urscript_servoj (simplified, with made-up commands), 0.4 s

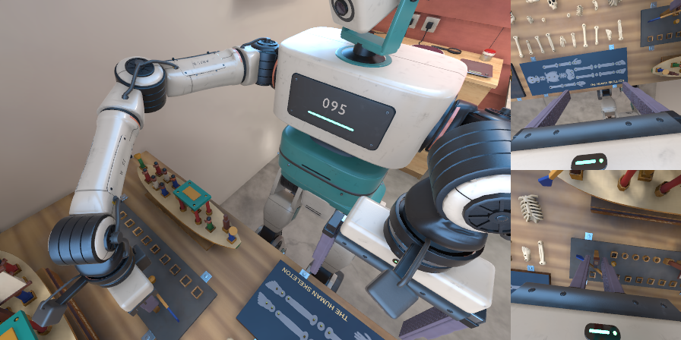R joints 96 17 -110 63 -76 77 44, 576 -129 90, 0 0 -100, -2 -100 0, 28. L joints 106 48 -82 117 -71 103 -108, 371 190 266, 0 0 -100, 0 -100 0, 128. Torso joints 331. Base. Camera 560 134 644, -55 -42 -72, -63 78 3
right: servoj([1.6803, 0.3005, -1.9229, 1.1023, -1.3261, 1.3413, 0.7734])
right: rq_move(200)
left: servoj([1.8563, 0.8447, -1.4282, 2.0427, -1.2327, 1.7946, -1.8905])
left: rq_move(0)
set_torso([0.331])
set_base([0.000, 0.000, 0.0000])

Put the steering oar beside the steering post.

right: servoj([1.6792, 0.3007, -1.9229, 1.1021, -1.3272, 1.3400, 0.7729])
right: rq_move(255)
set_base([0.000, 0.000, -0.0003])
